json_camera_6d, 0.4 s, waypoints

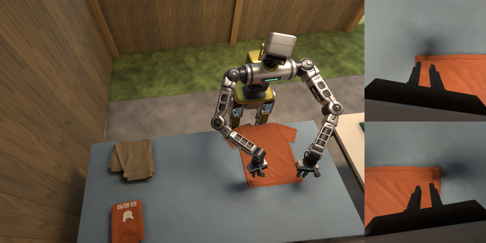R 462 334 1346, 16 71 69, -95 30 -9, 22. L 741 337 1339, 0 73 68, -99 -9 10, 22. Base. Camera 1426, -6 -52 -85
{"right": {"position": [0.462, 0.334, 1.346], "rotation": [0.272, 0.637, -0.721, -0.950, 0.299, -0.094], "gripper": 0.022}, "left": {"position": [0.741, 0.337, 1.339], "rotation": [-0.130, 0.673, -0.729, -0.991, -0.088, 0.096], "gripper": 0.022}, "base": [0.000, 0.000, 0.000]}

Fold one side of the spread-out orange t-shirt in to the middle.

{"right": {"position": [0.531, 0.194, 1.369], "rotation": [0.625, 0.408, -0.666, -0.727, 0.615, -0.306], "gripper": 0.022}, "left": {"position": [0.741, 0.318, 1.322], "rotation": [-0.461, 0.520, -0.719, -0.869, -0.430, 0.246], "gripper": 0.022}, "base": [0.000, 0.000, 0.000]}
